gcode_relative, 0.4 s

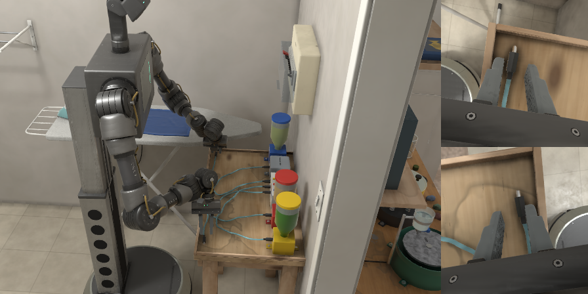R 371 -291 40, 2 -47 -88, -100 -5 0, 27. L 399 261 38, 5 47 -88, 99 -10 0, 27. Base. Camera 421 -1563 1298, 0 83 -56, 100 1 2

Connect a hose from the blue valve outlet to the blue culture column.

T1 G91 G1 X-0.7 Y-3.9 Z-15.3 A0.0 B0.0 C-0.6 S26.8
T2 G91 G1 X-0.4 Y3.8 Z-18.1 A0.0 B0.1 C0.8 S26.8
